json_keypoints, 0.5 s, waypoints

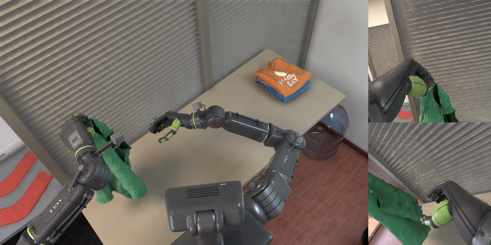R 483 -146 296, 6 95 -30, 100 -7 0, 49, tips 15 16 124, 21 79 125, 4 79 125, -13 79 122, -27 81 109. L 498 47 535, 64 -44 -63, -75 -21 -62, 0, tips 17 -47 122, 18 -59 126, 4 -53 124, -13 -50 122, -28 -52 109. Base. Camera -203 141 1290, 52 -31 -79, -63 -77 -12
{"right": {"points": [475.3, -260.4, 332.0, 448.8, -143.7, 296.6, 517.3, -148.5, 296.3], "thumb": [15.1, 15.7, 124.3], "index": [21.1, 79.4, 125.1], "middle": [4.1, 79.4, 125.2], "ring": [-13.0, 79.3, 121.9], "little": [-27.2, 81.4, 109.1]}, "left": {"points": [420.8, 99.1, 610.9, 490.3, 44.7, 529.0, 505.4, 48.9, 541.5], "thumb": [17.0, -46.8, 122.0], "index": [18.4, -59.4, 126.1], "middle": [3.6, -52.6, 124.3], "ring": [-12.7, -50.0, 122.0], "little": [-28.0, -52.2, 109.2]}, "base": [0.0, 0.0, 0.000]}

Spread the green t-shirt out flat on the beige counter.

{"right": {"points": [485.9, -236.8, 333.9, 472.0, -117.4, 303.3, 533.9, -126.6, 303.2], "thumb": [14.2, 17.8, 124.3], "index": [20.9, 75.7, 125.7], "middle": [3.7, 77.6, 125.2], "ring": [-13.0, 78.4, 121.9], "little": [-27.1, 78.6, 109.1]}, "left": {"points": [431.7, 88.7, 616.4, 511.0, 53.7, 532.8, 524.7, 62.0, 544.7], "thumb": [18.3, -67.9, 111.1], "index": [19.7, -40.8, 118.7], "middle": [4.5, -47.5, 121.7], "ring": [-12.7, -50.8, 122.0], "little": [-28.0, -52.2, 109.3]}}
